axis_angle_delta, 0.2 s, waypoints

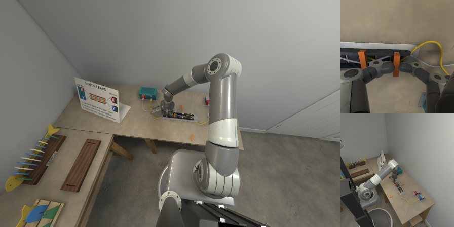R 530 275 840, 0 8 -100, -3 100 8, 5, tips 0 -17 156, 30 125 156, 0 11 159, -30 122 160. Base. Camera 8 166 1694, 52 8 -85, 15 -99 0

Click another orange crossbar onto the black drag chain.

position: 0.1 0.0 -1.0; rotation: 0.31 -0.76 0.57 0.1; gripper: 0.0; thumb: 0.0 1.2 -0.6; index: 0.0 0.0 0.0; middle: 0.0 -2.1 -1.3; ring: 0.0 0.1 -0.1
base: 0.0 0.0 0.0
